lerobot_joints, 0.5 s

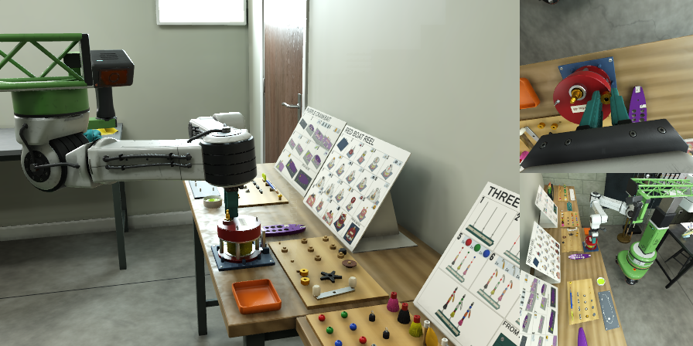R joints 42 94 -89 132 94 -88 96, 732 108 112, 0 0 -100, 11 99 0, 19. Torso joints 316. Base. Camera 372 -1070 564, 34 90 -27, 94 -35 -1
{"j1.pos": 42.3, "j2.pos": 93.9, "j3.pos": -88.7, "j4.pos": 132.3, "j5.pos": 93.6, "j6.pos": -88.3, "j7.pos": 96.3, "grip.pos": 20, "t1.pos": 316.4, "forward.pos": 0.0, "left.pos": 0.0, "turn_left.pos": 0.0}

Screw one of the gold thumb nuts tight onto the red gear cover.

{"j1.pos": 42.2, "j2.pos": 95.7, "j3.pos": -89.6, "j4.pos": 132.2, "j5.pos": 94.4, "j6.pos": -86.5, "j7.pos": 159.4, "grip.pos": 0, "t1.pos": 314.9, "forward.pos": -0.1, "left.pos": 0.0, "turn_left.pos": 0.0}
